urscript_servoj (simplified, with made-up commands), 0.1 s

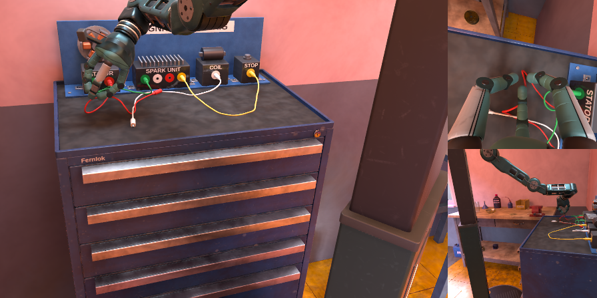R joints 19 46 42 50 -109 34, 622 -31 1026, 35 36 -86, 58 -81 -11, 18, tips 0 -17 152, 15 9 152, -15 9 153. Torso joints 839. Base. Camera -199 643 1418, 48 -74 -47, -83 -56 5
servoj([0.3300, 0.8053, 0.7279, 0.8746, -1.9105, 0.5994])
rq_move(224)
set_thumb([0.000, -0.017, 0.152])
set_index([0.015, 0.009, 0.152])
set_middle([-0.015, 0.009, 0.153])
set_torso([0.839])
set_base([0.000, 0.000, 0.0000])

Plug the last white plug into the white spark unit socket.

servoj([0.3230, 0.8517, 0.6405, 0.7353, -1.9265, 0.2395])
rq_move(223)
set_index([0.016, 0.009, 0.153])
set_base([0.000, 0.000, -0.0002])
